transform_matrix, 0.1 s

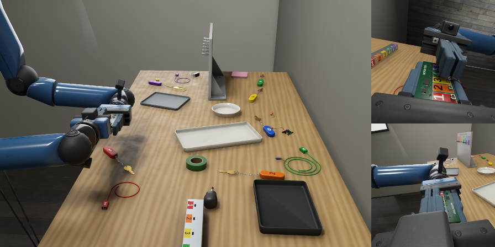R 463 68 176, 2 100 -5, 100 -2 5, 2. L 479 40 142, 0 -100 0, -100 0 0, 37. Base. Camera 765 -939 617, -6 91 -42, 100 6 -1
right matrix: -0.049 0.999 0.018 0.463 0.047 -0.016 0.999 0.068 0.998 0.050 -0.046 0.176; gripper: 0.002
left matrix: 0.002 -1.000 -0.001 0.479 0.000 0.001 -1.000 0.040 1.000 0.002 0.000 0.142; gripper: 0.037
base: 0.000 0.000 0.000

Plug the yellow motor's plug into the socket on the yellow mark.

right matrix: -0.049 0.999 0.019 0.463 0.050 -0.016 0.999 0.069 0.998 0.049 -0.050 0.175; gripper: 0.000
left matrix: 0.003 -1.000 -0.001 0.479 -0.003 0.001 -1.000 0.040 1.000 0.003 -0.003 0.142; gripper: 0.026
